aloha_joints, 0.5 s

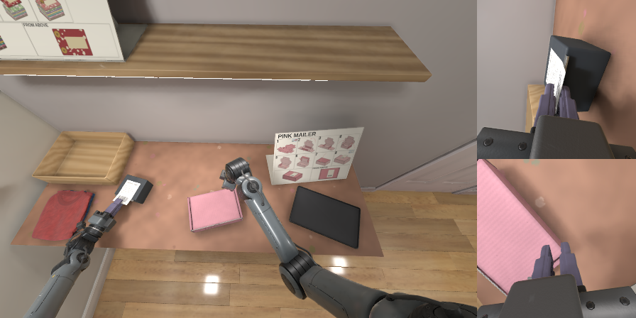R joints 10 -10 -14 92 -3 -92 -40, 512 -46 145, 18 18 -97, 84 -54 6, 14. L joints 23 47 -55 43 10 45 -33, 580 465 86, 83 -49 -26, -22 14 -97, 9. Torso joints 742. Base. Camera 224 -18 878, 47 -13 -87, -27 -96 0
[0.404, 0.827, -0.967, 0.755, 0.171, 0.788, -0.582, 0.09, 0.181, -0.180, -0.250, 1.611, -0.045, -1.604, -0.702, 0.15, 0.742, 0.000, 0.000, 0.000]

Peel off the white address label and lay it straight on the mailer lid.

[0.404, 0.827, -0.967, 0.755, 0.171, 0.788, -0.582, 0.00, 0.181, -0.180, -0.250, 1.611, -0.045, -1.604, -0.702, 0.15, 0.742, 0.000, 0.000, 0.000]
